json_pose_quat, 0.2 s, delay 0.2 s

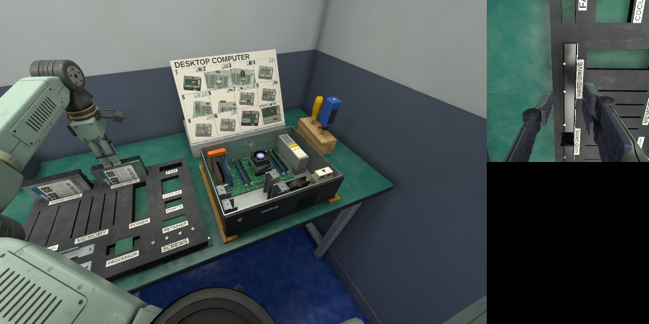R 802 197 106, 0 0 -100, -100 -1 0, 40. Base. Camera 233 -30 513, 67 -26 -69, -36 -93 0
{"arm": {"position": [0.802, 0.197, 0.106], "rotation": [0.000, -0.710, 0.704, -0.002], "gripper": 0.040}, "base": [0.000, 0.000, 0.000]}

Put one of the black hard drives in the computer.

{"arm": {"position": [0.802, 0.197, 0.086], "rotation": [0.001, -0.711, 0.703, -0.001]}}
